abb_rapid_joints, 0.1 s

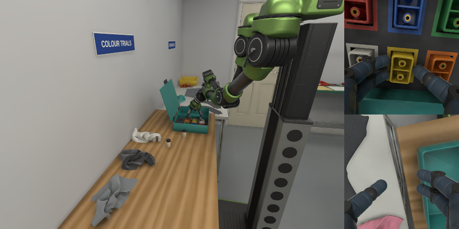R joints 58 10 108 -23 -85 -148, 302 -651 1004, 0 0 -100, 8 100 0, 42, tips 0 -30 145, 12 30 147, -12 29 147. L joints -68 42 43 -39 -73 -103, 379 -353 915, 0 0 -100, 100 1 0, 32, tips 0 25 145, 12 -25 146, -12 -24 146. Torso joints 719. Base. Camera 276 944 1494, 20 -90 -38, -98 -21 0
T_ROB_R: MoveAbsJ [57.8,10.0,108.5,-22.7,-84.7,-147.9], vmax, fine, tool0;
T_ROB_R: g_MoveTo 41.9;
T_ROB_R: Set_thumb [0.0,-29.8,145.3];
T_ROB_R: Set_index [11.5,29.8,147.0];
T_ROB_R: Set_middle [-11.5,28.6,146.5];
T_ROB_L: MoveAbsJ [-68.3,41.8,43.3,-38.7,-72.6,-103.4], vmax, fine, tool0;
T_ROB_L: g_MoveTo 31.9;
T_ROB_L: Set_thumb [0.0,24.5,145.0];
T_ROB_L: Set_index [11.5,-24.7,146.3];
T_ROB_L: Set_middle [-11.5,-24.3,146.1];
Set_torso [719.5];
Set_base [0.0,0.0,0.0];

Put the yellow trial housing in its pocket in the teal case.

T_ROB_R: MoveAbsJ [57.7,10.0,108.4,-22.7,-84.7,-147.9], vmax, fine, tool0;
T_ROB_R: g_MoveTo 41.7;
T_ROB_R: Set_thumb [0.0,-29.5,145.2];
T_ROB_R: Set_index [11.5,28.8,147.0];
T_ROB_R: Set_middle [-11.5,28.7,146.5];
T_ROB_L: MoveAbsJ [-68.3,41.9,43.3,-38.6,-72.7,-103.6], vmax, fine, tool0;
T_ROB_L: g_MoveTo 34.2;
T_ROB_L: Set_thumb [0.0,26.3,145.7];
T_ROB_L: Set_index [11.5,-26.0,147.2];
T_ROB_L: Set_middle [-11.5,-24.5,146.1];
Set_base [-0.1,0.2,0.0];
